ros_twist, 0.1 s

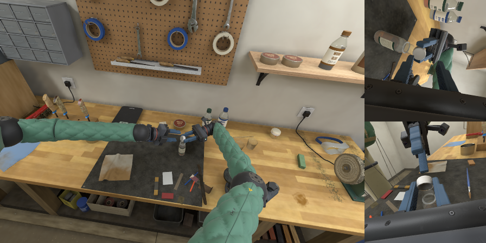R 862 -274 133, -50 86 -10, 86 50 -1, 30. L 837 -229 169, 46 -79 -41, 21 -36 91, 46. Camera 181 -298 850, 75 5 -66, 12 -99 7

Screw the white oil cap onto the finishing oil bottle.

right_twist: {linear: {x: 0.000, y: 0.000, z: 0.000}, angular: {x: 0.00, y: 0.00, z: 0.00}}
right_gripper: {position: 0.026}
left_twist: {linear: {x: 0.000, y: 0.000, z: 0.000}, angular: {x: 0.00, y: 0.00, z: 0.00}}
left_gripper: {position: 0.046}
